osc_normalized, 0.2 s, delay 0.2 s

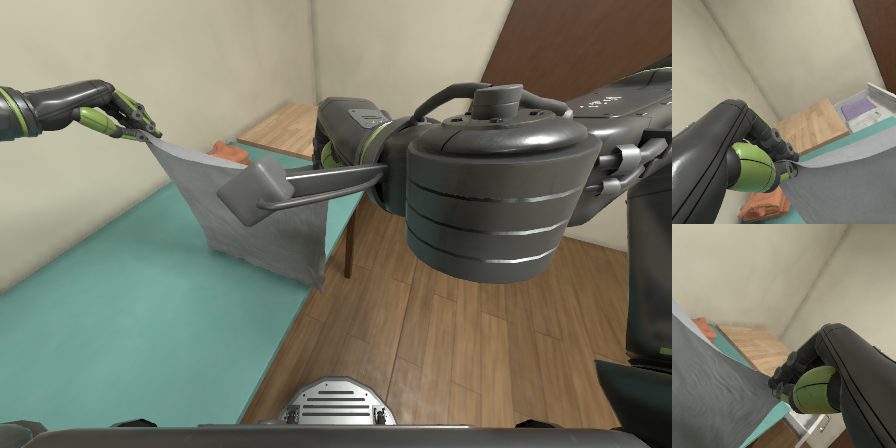R 360 19 1193, 49 28 -83, 82 17 55, 0, tips 13 44 124, 22 48 125, 4 48 126, -12 47 122, -28 49 109. L 503 347 1168, 45 -33 -83, -80 26 -54, 0, tips 14 -40 125, 22 -50 126, 5 -51 126, -13 -47 121, -27 -49 110. Base. Head 0 48. Camera 100 2 1366, 67 0 -74, 0 -100 0

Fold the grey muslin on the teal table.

[0.065, -0.026, -0.053, -0.001, -0.012, 0.000, 1.00, 0.000, 0.000, 0.000, 0.000, 0.000, 0.000, 0.000, 0.000, 0.000, 0.000, 0.000, 0.000, 0.000, 0.000, 0.000, 0.069, -0.031, -0.057, -0.004, -0.007, -0.002, 1.00, 0.000, 0.000, 0.000, 0.000, 0.000, 0.000, 0.000, 0.000, 0.000, 0.000, 0.000, 0.000, 0.000, 0.000, 0.000, 0.000, 0.000, 0.000, 0.000, 0.000]
